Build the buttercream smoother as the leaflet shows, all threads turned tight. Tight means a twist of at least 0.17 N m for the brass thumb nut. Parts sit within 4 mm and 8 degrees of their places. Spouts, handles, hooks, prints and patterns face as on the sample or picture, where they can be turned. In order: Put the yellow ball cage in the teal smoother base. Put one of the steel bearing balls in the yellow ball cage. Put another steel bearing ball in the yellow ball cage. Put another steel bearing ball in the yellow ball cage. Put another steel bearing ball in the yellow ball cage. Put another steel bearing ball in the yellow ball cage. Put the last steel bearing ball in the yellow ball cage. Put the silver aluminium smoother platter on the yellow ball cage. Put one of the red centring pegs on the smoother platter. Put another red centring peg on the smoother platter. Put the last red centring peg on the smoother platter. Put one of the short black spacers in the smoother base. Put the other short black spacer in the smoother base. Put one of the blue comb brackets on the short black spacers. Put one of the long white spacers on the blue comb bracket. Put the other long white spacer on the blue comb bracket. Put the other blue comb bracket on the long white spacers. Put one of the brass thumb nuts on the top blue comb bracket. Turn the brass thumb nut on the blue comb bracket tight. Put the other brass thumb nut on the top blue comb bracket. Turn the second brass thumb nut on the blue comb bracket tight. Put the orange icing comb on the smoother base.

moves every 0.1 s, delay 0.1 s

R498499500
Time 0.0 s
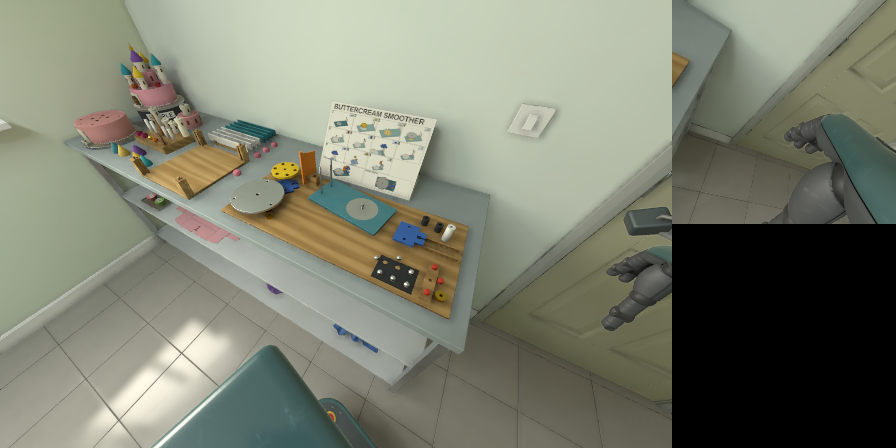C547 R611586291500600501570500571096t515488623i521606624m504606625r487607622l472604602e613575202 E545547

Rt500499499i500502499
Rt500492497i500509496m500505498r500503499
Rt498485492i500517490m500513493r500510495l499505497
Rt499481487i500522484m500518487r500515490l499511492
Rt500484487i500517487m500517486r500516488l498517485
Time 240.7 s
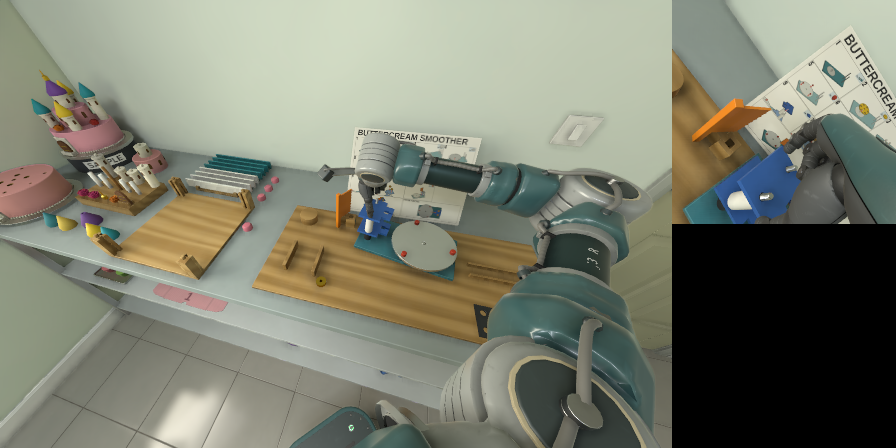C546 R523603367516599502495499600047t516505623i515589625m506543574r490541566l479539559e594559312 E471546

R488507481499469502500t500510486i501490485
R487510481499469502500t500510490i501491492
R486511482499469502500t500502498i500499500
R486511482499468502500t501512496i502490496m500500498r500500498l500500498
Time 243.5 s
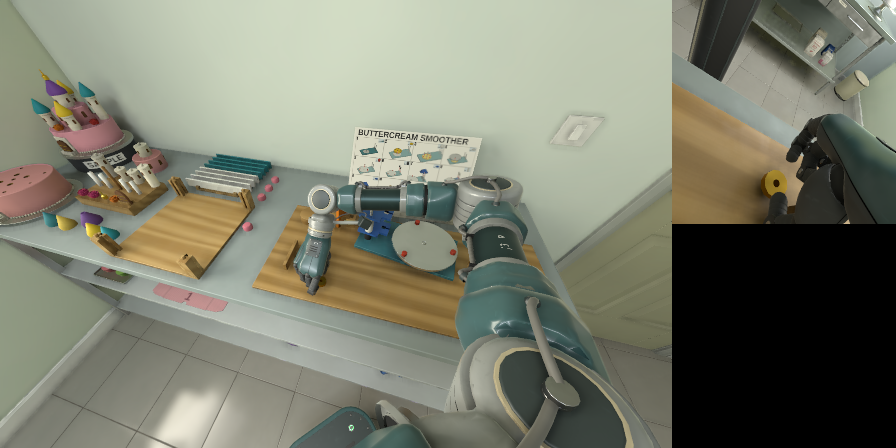C546 R490635325501600499467500406020t517522607i517572608m506543574r490540566l478539560e569570327 E471546

hold
hold
R499505500
R499510500
R500512499
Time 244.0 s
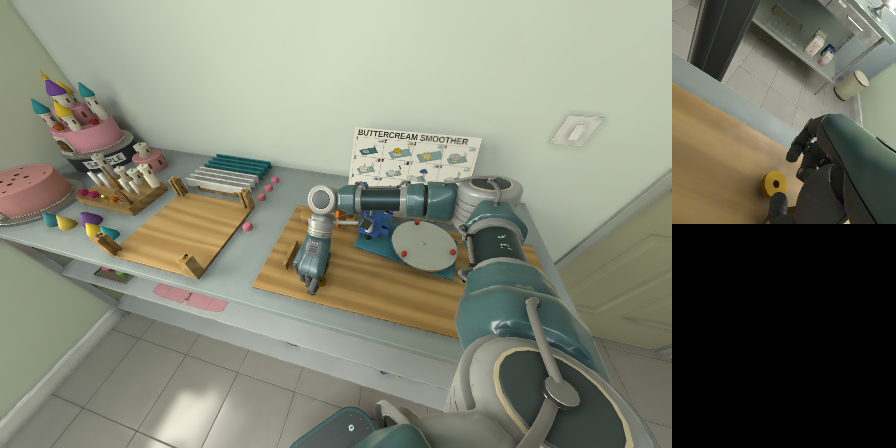C546 R490636325501600499466500406020t517522607i517572608m506543574r490540566l478539560e569570327 E471546

R500511499
R500507499
hold
R499499499501500500500
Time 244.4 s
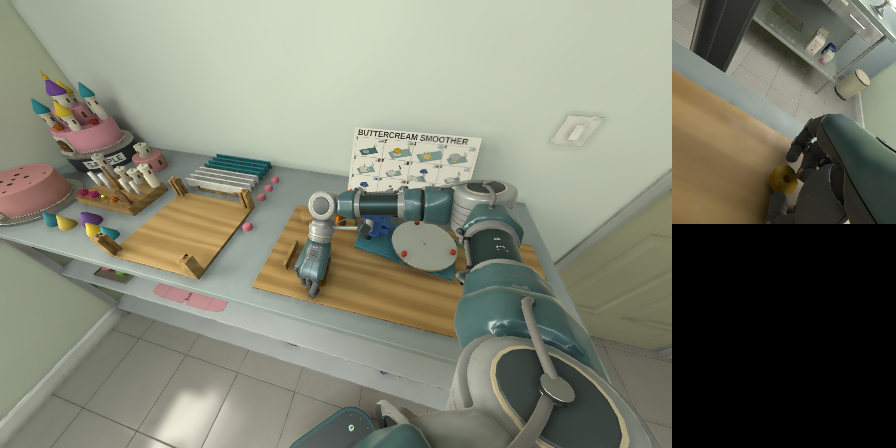C546 R490640325502600499466500406020t517522607i517572608m506543574r490540566l478539560e569572327 E471546

hold
hold
Rt501505500i501494500
hold
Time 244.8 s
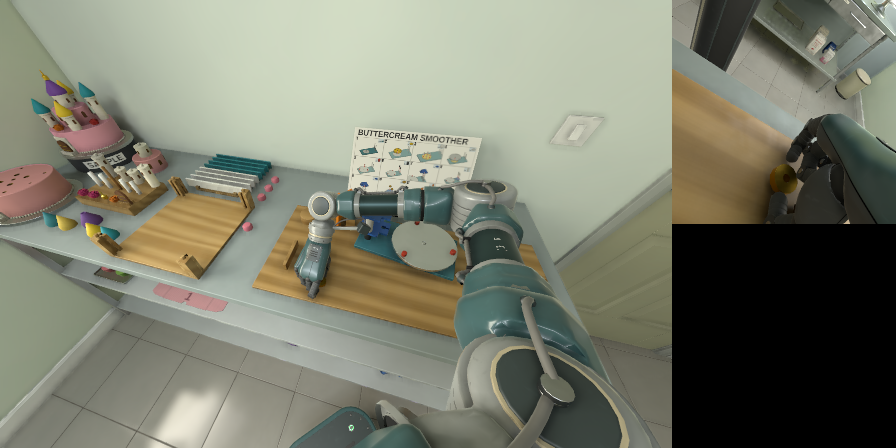C546 R490640326502600500466500406020t517522607i517572608m506543574r490540566l478539560e569572327 E471546

Ri501494500
Ri501494500
Rt499498499i500498499
Rt499501499i500497498m500500498r500500498l500500499
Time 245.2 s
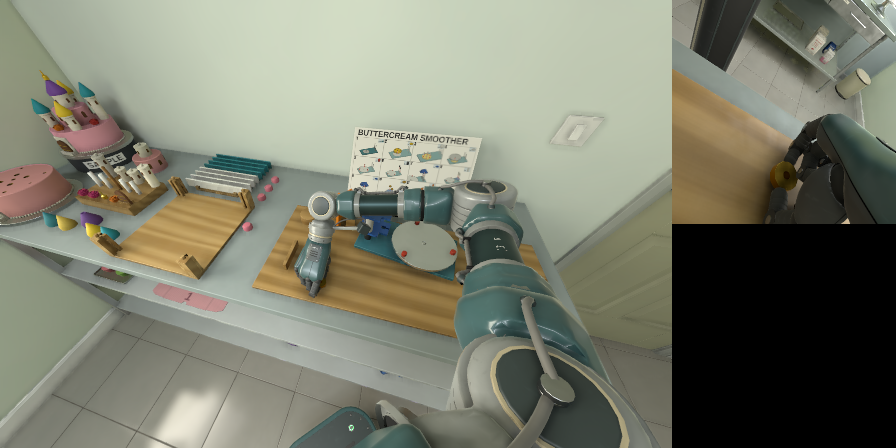C546 R490640326501600500466500406013t517526607i518565609m506543574r490540566l478539560e569572327 E471546

Rt500505498i500496497m500500497r500500497l501500497
Ri501496498m500500497r500500497
R500496499t501506498i501494498m500500497r500500497l501501497
R500490499i501493498m500500497r500500497
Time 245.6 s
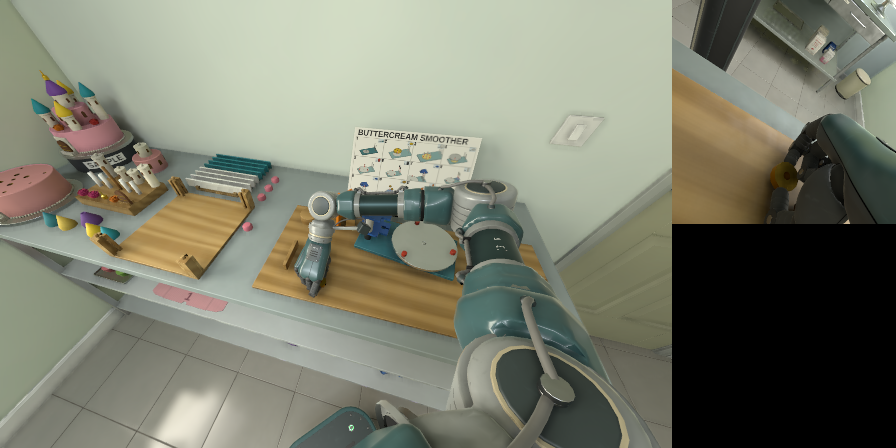C546 R490640326501600500466500406012t517527606i518564607m506544571r490540563l479539557e569572327 E471546

R502478501500501500500m500500497r500500497l500500498
R505466506500503500500m500500497r500500497l500500498
R511458514500505500500
R518457522500508500500m500500497r500501497l500501498e517482494
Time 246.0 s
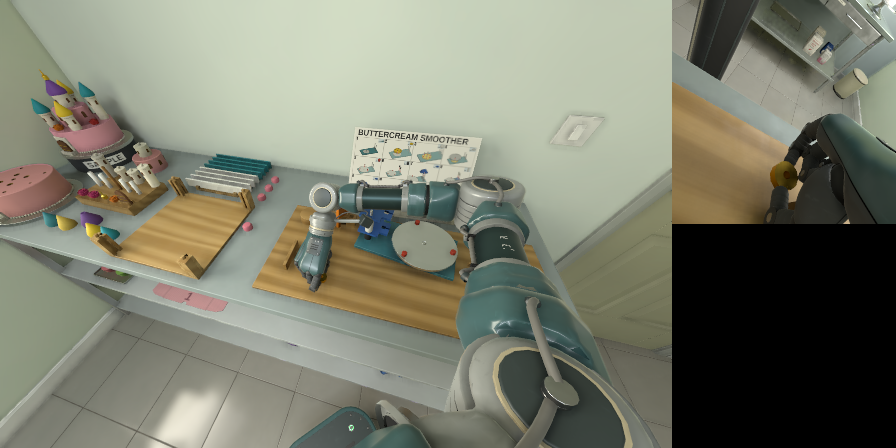C546 R491630328501600500464500407011t518528606i517564608m506544567r490540559l479540554e572568326 E471546

R525461530500511500500e519483492
R529467535500512500500e519485491
R531473538500513500500m500501498r499501499l500501499e517488491
R532478540500514500500
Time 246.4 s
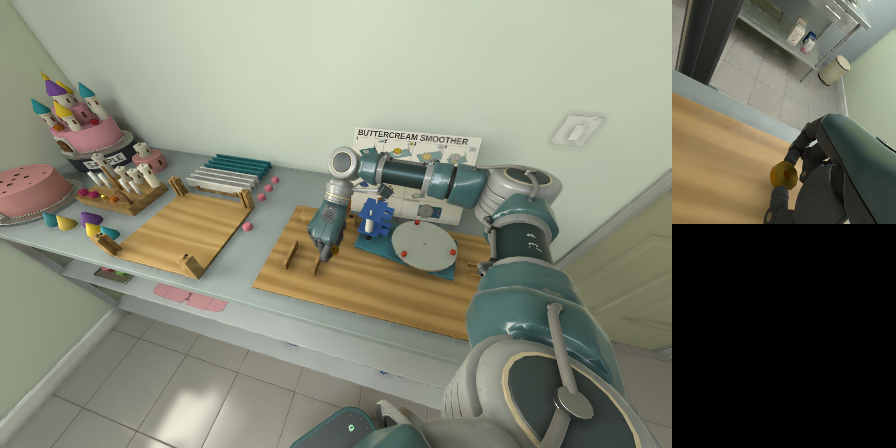C546 R500617338501600499452500412011t518528606i517564608m506544565r490541557l479541552e578563323 E471546

R533480541500514500500
R533482541500514499500r500501499l500501499
R533483541501514499500
R533483541501514499500
